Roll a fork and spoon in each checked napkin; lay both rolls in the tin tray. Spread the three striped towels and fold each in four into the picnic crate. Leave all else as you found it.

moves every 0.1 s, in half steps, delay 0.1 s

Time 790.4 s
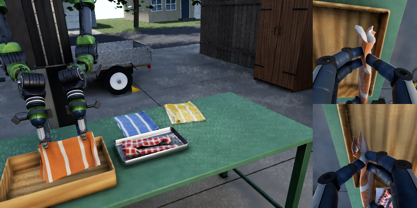C522 R389605438503600492462509592000t500494642i512509645m488508645e327544528 L421605451504600492537491408000t500508642i512490645m488490645e404543559

R505584490473500488500 L505582490473500490500
R496582512473500488500 L493582511473500488500
R488578532474500488500 L485576531473500488500
R479564554477500489500 L476566553475502490500i500508497
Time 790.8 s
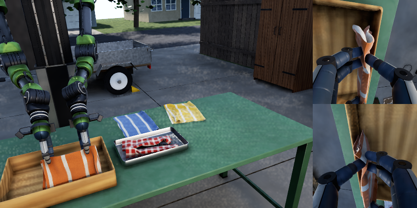C522 R390618434509597478463524590000t500494642i512509645m488508645e327544528 L422618447509597478537476410000t500508642i512490645m488490645e404543559

R473552569480500492500 L471552568478502493500
R469546575485500495500 L469548575
R470548572 L470548572492500496500
R473554567 L473554567i500508497
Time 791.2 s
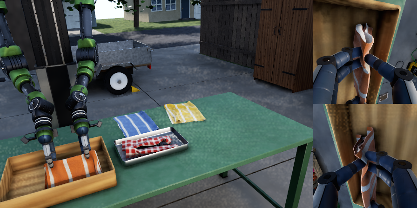C522 R387628444513593467465536587000t500494642i512509645m488508645e321550539 L418628456513593466535464414000t500508642i512490645m488490645e401550571

R475560562 L475560562
R475564562 L473564562
R474566564 L473564562
R474558560 L475560562
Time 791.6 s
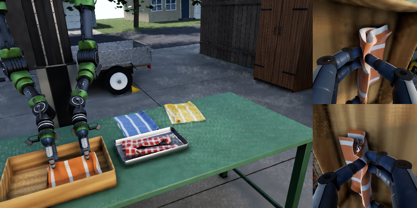C522 R382638454514593465465537586000t500494642i512509645m488508645e316553545 L414638467515593465535462414000t500508642i512490645m488490645e400552578

R477552555 L479550554
R484538539 L483540542
R488528527 L488528527
R493518515 L493518515501500502500
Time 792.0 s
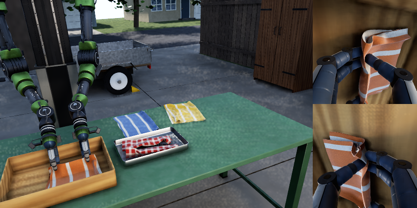C522 R379647463514593465465537586000t500494642i512509645m488508645e314554549 L411647476515593465535462414000t500508642i512490645m488490645e399554582

L496510508
R498506505
L499500503
hold
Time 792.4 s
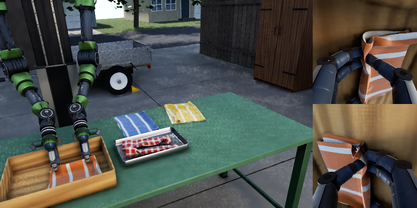C522 R378650465514593465465537586000t500493642i512509645m488508645e314554549 L410650478514593465535463414000t500508642i512490645m488491645e398554582

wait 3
Rt500508497i500492497m500492497
R499498503t500507497m500493497
Rt500506498i500494498m500494498 L499498504t500492496i500507497m500507497
R498498505t500501500i500498499m500499499 Lt500498499i500502499m500502499
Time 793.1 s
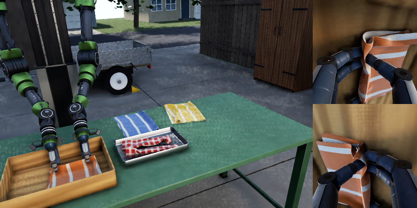C522 R378650465514593465465537586000t500493643i512509645m488508645e314554549 L410650478514593466535463414000t500508642i512490645m488491645e398554582

R498496505t500492502i500506501m500506501 L498498507t500507502i500495501m500495501
R498496507t500489502i500508501m500508501 Lt500510503i500493502m500493502
R498496507t500488502i500508501m500508501 L496498508t500511503i500493502m500492502
R498498507t500494502i500504501 L496498508t500506502m500496501
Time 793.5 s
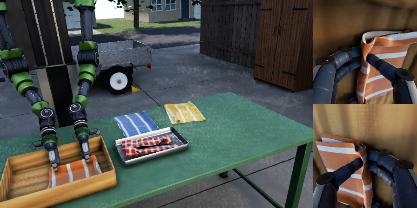C522 R378650465514593465465537586008t500487644i512513646m488512646e313554550 L410649478514593465535463414009t500513644i512487646m488487646e398554583

R496498508 L495498510t500502500i500498500
R495498510t500501500 L495498510
R492498513504500501500t500501500 L496498514504500501500
R491500518510500505500 L493498517510500503500
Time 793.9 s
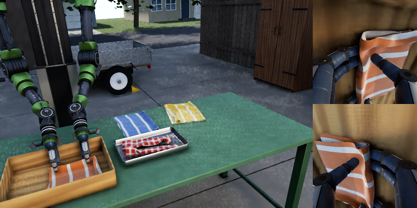C522 R377649466514593465465537586019t500481646i512517647m488517647e313554550 L409650480514593466535463414018t500519645i512483647m488483647e398554584

R490498520517500507500 L493498522517500507500
R491500522522500509500 L491498522522500509500
R493492517527500510500 L493494517525500510500
R496484512527500512500 L496484512527500512500
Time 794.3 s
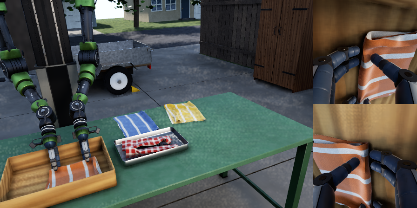C522 R376650469511596473464529589018t500482646i512517647m488517647e311555552 L408649483511596473536471412018t500519645i512483647m488483647e398555586

R499456504527498512500t500499500i500501500 L498456505527500512500m500499500
R501418502525498510500 L500418500525500510500
R500388506522498509500t500496500i500504500m500503500 L497388503522500509500t500503500i500497500m500496500
R498378513519498506500 L493378511518502509500m500497500
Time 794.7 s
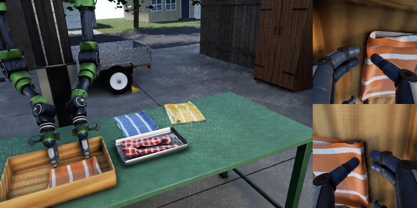C522 R375644471505599487463514592019t500482646i512517647m488517647e311555551 L408644484506599487538486409019t500519645i512483647m488483647e399554586

R493398524515498505500t500495500i500505500m500505500 L489398523515502505500t500505500i500495500m500495500
R487436534510500505500 L486434532510502505500
R480470552508500504500t500495500i500505500m500505500 L480470552508500504500t500505500i500495500m500495500
R472490571 L472490571505500502500i500496500
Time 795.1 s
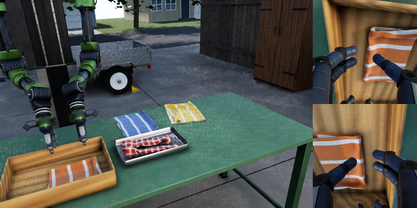C522 R374627474502600496462504592028t500477646i512522647m488522647e308556554 L406627487502600496538496407028t500523645i512478647m488478647e399555590

R463498594504500501500t500495499i500505499m500505500 L466498595t500505500i500495500m500495500
R454498611503500501500m500504500 L460500614503500501500i500496500
R448500624503500501500t500496500i500504500m500505500 L453500627503500501500t500504500i500495500m500495500
R448498629i500503500 L451500632t500503500
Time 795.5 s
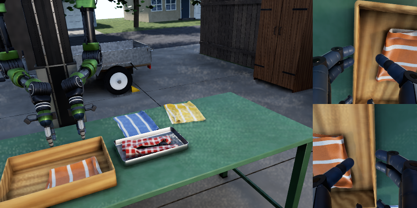C522 R369626487501600499462501593038t500472645i512527646m488527647e300557563 L401626500501600498538498407038t500528645i512473647m488473647e399557603

R449502626503500501500t500496500i500504500m500504500 L452500627t500504500i500496500m500496500
R452502617i500503500 L455502618
R455510607t500497500i500504500m500503500 L458510608t500503500i500497500m500497500
R457520602 L459520601
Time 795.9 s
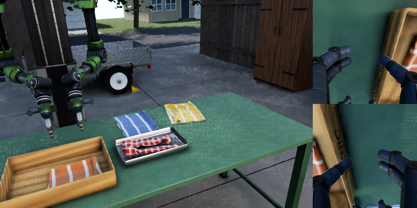C522 R361626508500600499462501593046t500468645i512531646m488531647e285556574 L393626521500600499538499407046t500532645i512469647m488469647e402556622

R459532599t500497500i500503500m500503500 L459532599t500503500i500497500m500497500
R459542599t500498500 L459542599
R462544590t500498500m500502500 L464544589i500498500
R468538573 L471538574
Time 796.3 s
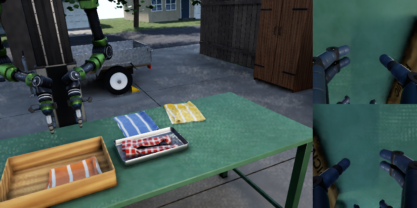C522 R354630525500600500462500593052t500465645i512534646m488534647e272553578 L386630538501600499538499407052t500535645i512466647m488466647e409553633

R479528550 L481528549
L490516527
hold
hold
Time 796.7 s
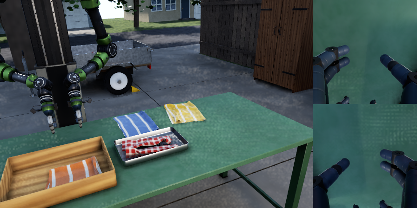C522 R350635534500600500462500593053t500464645i512534646m488535647e266551575 L383635548501600499538499407053t500536645i512465647m488466647e415551636

hold
hold
B500505500
B500513500
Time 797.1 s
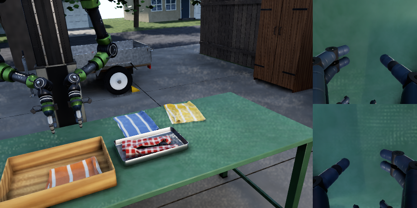C522 R350636535500600500462500593053t500464645i512534646m488535647e265551575 L383636548500600499538499407053t500536645i512465647m488466647e415551636

B500522500
B500531500
L508500504501500502500 B500540500
B500548500
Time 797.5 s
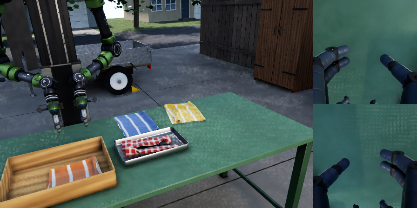C522 R358636538500600500462500593053t500464645i512534646m488535647e273551578 L391636552501600500538499407053t500536645i512465647m488466647e423551639

B501554500
B501559500
B500564500
B500567501
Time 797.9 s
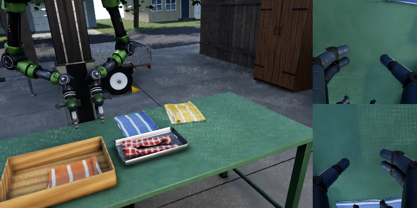C522 R380636547500600500462500593053t500464645i512534646m488535647e293551586 L413636560500600500538500407053t500536645i512465647m488466647e443551647

B500568501
B500568500
B500568500
B500566500
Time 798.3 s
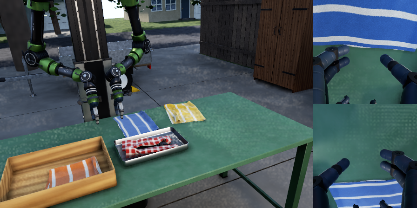C522 R407636558500600500462500592053t500464645i512534646m488535647e319551597 L439636571500600500538500407053t500536645i512465647m488466647e469551657

B500562500
B500557500
B501551500
B501544500
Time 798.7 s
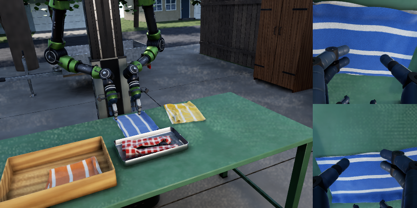C522 R430636568500600500462500592053t500464645i512534646m488535647e343551607 L463636581500600500538500407053t500536645i512465647m488466647e493551667

B500536500
B500527500
B500517500
B500508500
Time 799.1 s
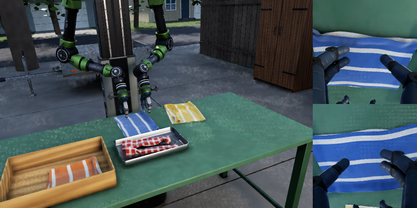C522 R443636573500600500462500592053t500464645i512534646m488535647e358551613 L476636586500600500538500407053t500536645i512465647m488466647e507551673

hold
hold
hold
hold
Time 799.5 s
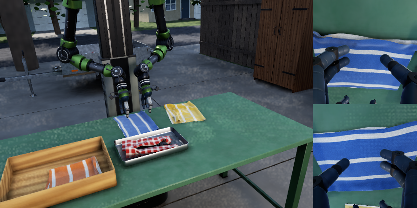C522 R443636573500600500462500592053t500464645i512534646m488535647e359551614 L476636586500600500538500407053t500536645i512465647m488466647e509551674

hold
R499514498i500501500m500501500 L499514498t500501500i500499500m500499500
R494530494t500499500 L491530493
R488548489 L485548488
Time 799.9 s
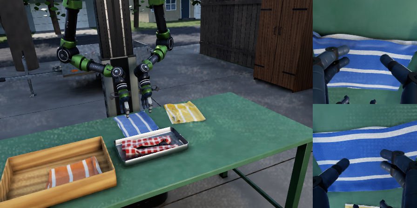C522 R444637573500600500462500592054t500464645i512535646m488535647e360551614 L477637586500600500538500407054t500536645i512465647m488465647e509551674

R485554486i500501500 L482556485
R485554486 L485556486
R488550489 L488550489
R492544494 L493542492
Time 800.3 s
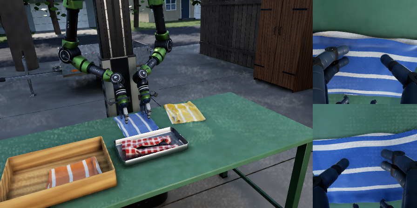C522 R441645571500600500462500592055t500463645i512535646m488535647e362552615 L474646584500600500538500407054t500536645i512465647m488465647e507553668

R497538499 L497536497
R500532500 L497532499503500501500
R500526500 L498526501
R498520501 L500520500505500502500
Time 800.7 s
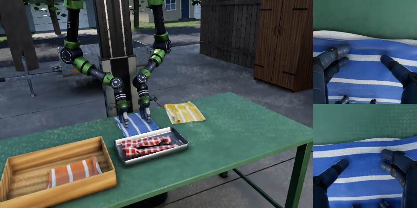C522 R441652570500600500462500592055t500463645i512535646m488535647e365552614 L473652583500600501538501407054t500536645i512465647m488465647e505554665

R498514501 L500514500
hold
hold
Lt500501501
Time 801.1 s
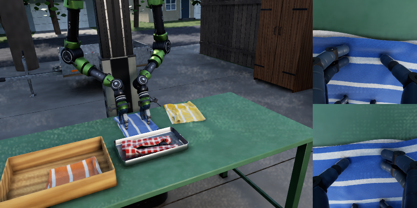C522 R441653570500600500462500592055t500463645i512535646m488535646e366553614 L473653583499600502538502407054t500536645i512465647m488465647e503555663

hold
Ri500501501m500501500 Lm500499500
Lt500502501i500499500
Rt500503500i500498501m500498500 Lt500500501i500501500m500501500
Rt500508499i500495500m500494500
Rt500513498i500491499m500491499
Ri500491499m500491499
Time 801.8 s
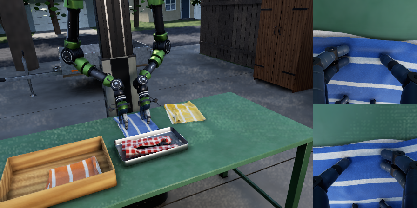C522 R441653570500600500462500592052t500466645i512535646m488534646e366553614 L473653583499600501538502407054t500536646i512465647m488465647e504555664

Rt500508498i500492499m500492499 Lt500496500i500502500m500503500
Rt500503500i500494500 Lt500490498i500507499m500508499
Rt500500501i500496501 Lt500484496i500512498m500512498
Ri500498501m500498501 Lt500485497i500512498m500512498
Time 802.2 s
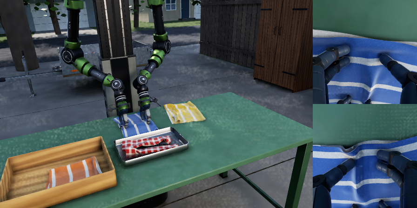C522 R441654570500600500462500592035t500476643i512528645m488527645e366553614 L473653583499600501538502407049t500533645i512467646m488468647e504555664

Lt500492499i500508499m500507499
Rt500499501 Li500504500m500504500
Lt500500502
Lt500501502i500500501m500501501
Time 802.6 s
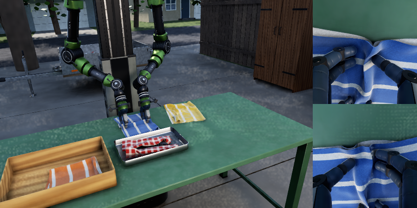C522 R441653570500600500462500592034t500475645i512527646m488525646e366553614 L473654583499600502538502407025t500520643i512478645m488478645e503555663

Rt500499500m500501500 Lt500502502i500499501m500500501
Rt500496501i500501501m500503501 Lt500506501i500496501m500496501
Rt500494501i500503501m500505501 Lt500511502i500493501m500493501
Rt500494501i500504501m500506501 Lt500512502i500492501m500492501
Rt500494500m500506500 Lt500511502i500492501m500492501
Rt500495500i500505501m500506500 Lt500510501m500494500
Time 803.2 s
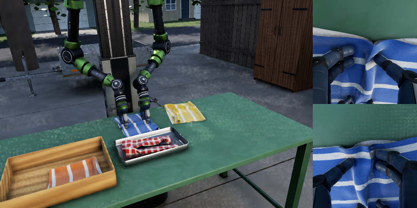C522 R441653570500600500462500592039t500471645i512527646m488527646e366553614 L473653583499600502538502407035t500525645i512473646m488473646e503555663

Rt500496500i500505501 Lt500509501i500496500m500495500
Ri500506501m500504501 Lt500508501i500497500
Rt500502500i500499500m500499500 Lt500499500i500502500m500502500
Rt500509498i500494499m500493499 Lt500491499i500507499m500508499
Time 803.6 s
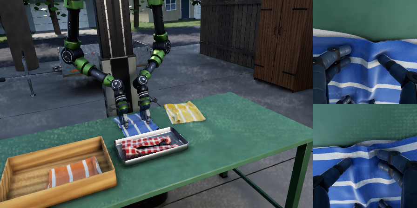C522 R441653570500600500462500592046t500467645i512529646m488531646e366553614 L473653583499600502538502407047t500532645i512468647m488467647e504555663

Rt500515497i500489498m500489498 Lt500485497i500512498m500512498
Rt500516496i500488498m500488498 Lt500483496i500513497m500513497
Rt500512497i500490498m500490498 L501504502503500501500t500487497i500511498m500511498
Rt500505500i500494500m500494500 Lt500495500i500506500m500506500
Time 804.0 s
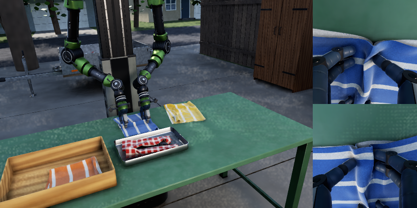C522 R441654570500600500462500592024t500480643i512521644m488522645e366553614 L473654583499600502538502407024t500519643i512478645m488478645e503555663

R500500500501500502500t500500501i500498500m500498500 Lt500500501i500502501m500502501
R500500500t500494503i500503502m500503502 Lt500506502i500497501m500497501
Rt500492503i500506502m500506502 L501500502t500509503i500495502m500495502
Rt500492503i500507502m500506502 Lt500509503i500494502m500494502
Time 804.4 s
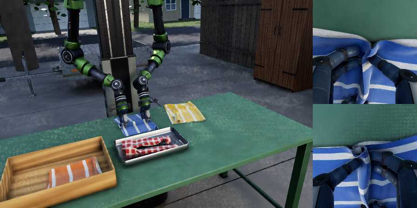C522 R441654570499600500462499592016t500483643i512516644m488517645e366553614 L473654583498600503538503407016t500515643i512482645m488482645e503555663

Ri500505502m500504502 Li500497502m500496502
Ri500504502 Lt500506502
Rt500501500i500500501m500499500 L501504502502500499500t500500501i500502500m500502500
R498504501502500499500t500508498i500495499m500494499 Lt500493498i500506498m500507498
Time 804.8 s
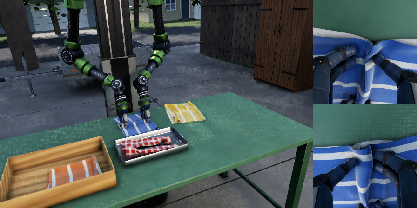C522 R441653570499600500462499592026t500478645i512521646m488521646e366553614 L473653583498600503538503407026t500521645i512478647m488478647e503555663

Rt500514495i500490497m500490497 Lt500487495i500511496m500512496
Rt500514495i500489497m500489497 Lt500486495i500512496m500512496
Rt500510496i500491497m500491497 L500500500t500490496m500509497
Rt500507498i500493498m500493498 Lt500493498i500507498
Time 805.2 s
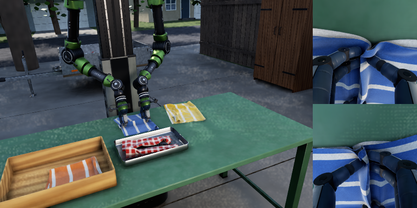C522 R441654570500600501462499592003t500491640i512512644m488512644e366553614 L473654583499600504538504407006t500510641i512486644m488489643e503555663

Lt500494499i500507499m500504500
R500500500501500502500i500495499m500496499 L500500500501500502500m500504499
Rt500504499m500496499 Lt500494498i500507498m500505499
R500500500i500495499 Lt500493498i500508498m500506499
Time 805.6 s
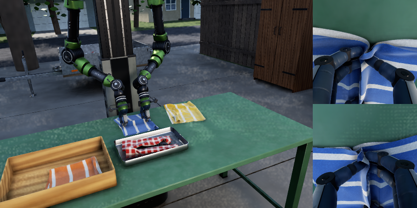C522 R441654570499600501462498592000t500494640i512509643m488508643e366553614 L473654583498600504538504407002t500508641i512488644m488491644e503555663

R500500500502500499500t500505499m500496499 L501502502502500499500
Ri500494499m500495499 Li500508498m500506498
R500500500503500501500t500505498 L501502502502500499500t500492497i500509497m500507497
Rt500506498i500493498m500494498 L501502502503500501500
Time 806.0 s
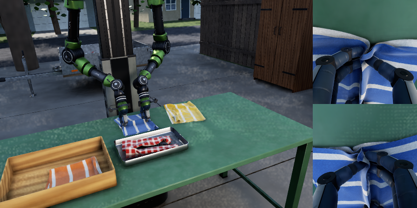C522 R441654570499600502462498592000t500495641i512509644m488508644e367553614 L473654583498600505538505408000t500508642i512490645m488491645e503555663

Rm500494498
R499500503503500501500t500507498
Ri500493497 L501500502
Rt500507497i500492497m500493497
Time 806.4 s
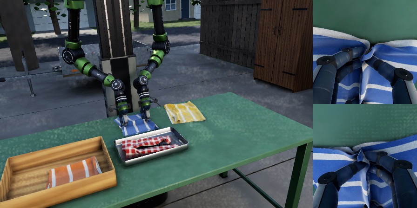C522 R441654570498600503462496592000t500495642i512508645m488508644e367553614 L473654583497600506538506408000t500507642i512491644m488491644e503555663

R500500500t500507497
hold
Rm500492497
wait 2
R500498500t500508497 L500500500
R500496500 L500496500
R500490500 L500490500
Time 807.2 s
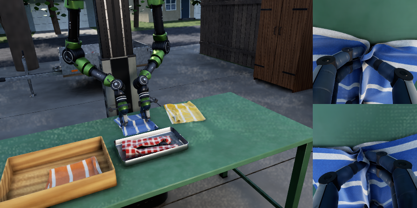C522 R441653570498600504462496592000t500495642i512508645m488508645e367553614 L473654583498600506538506408000t500507642i512491644m488491644e503555663

R501484502t500508496i500491497 L500484500
R501478502 L498478501
R501474502m500491497 L498474501
R500466500 L499466498m500507497
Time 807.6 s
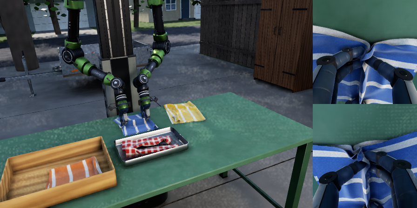C522 R441651570498600504462496592000t500495642i512508645m488508645e366553615 L473651583497600506538506408000t500507642i512491645m488491644e503555664

R502458499497500499500i500491496 L499458498497500499500
R502450499t500509496 L499448498
R502444499497500499500 L500442500495500498500t500492496
R502442499497500499500 L500442500495500498500
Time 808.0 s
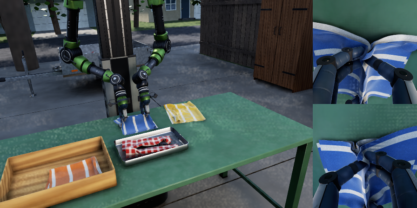C522 R441644570499600503462497592000t500495642i512508645m488507645e364552616 L473644582498600505538505408000t500507642i512491645m488492644e504554666

R500448500m500491496 L500448500495500498500
R500464500 L500466500
L500482500497500499500t500492497
L500494500
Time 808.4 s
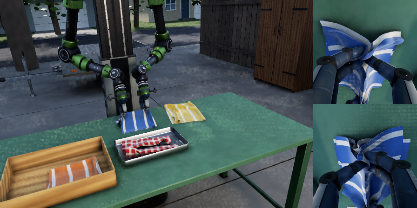C522 R441636570499600502462498592000t500495642i512508645m488507645e361551617 L473636582499600502538502407000t500507642i512491645m488492644e507553669

hold
Li500508497m500508497
hold
Rt500507497i500492497m500492497 Li500509497
Rt500501500i500497499m500497499 Lt500491496
R500500500t500491503i500506501m500506501
Rt500488503i500508501m500509501
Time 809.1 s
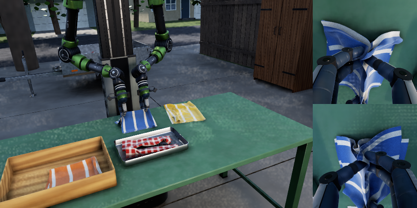C522 R441636569499600502462498592000t500495643i512508645m488507645e361551617 L473636582499600502538502407000t500507642i512491645m488492645e507553669

Rt500487503i500509501m500509501
Rt500494501i500505501m500505501
hold
hold
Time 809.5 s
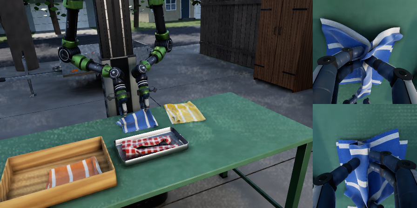C522 R441636569499600502462498592016t500482646i512516647m488516646e361551617 L473636582499600502538502407000t500507642i512491645m488492645e507553669

Rt500497500i500503500m500503500
R500500500
Rt500498500
hold
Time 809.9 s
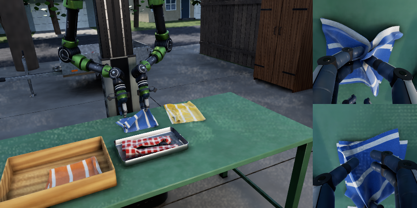C522 R441636569499600502462498592020t500481646i512518647m488518647e361551617 L473636582499600502538502407000t500507642i512491645m488492645e507553669

Rt500498500i500502500m500502500
R500500500
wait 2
Rm500501500
R502500499
R502504499
R502508499
R502512499
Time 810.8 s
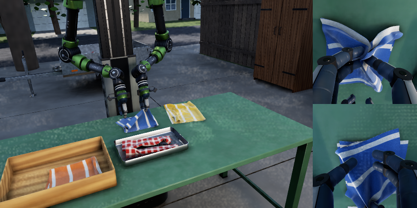C522 R442636569499600502462498592026t500478646i512521647m488521647e361551617 L473636582499600502538502407000t500507642i512491645m488492645e507553669

R502518499
R502522499
R503526501
R503522501
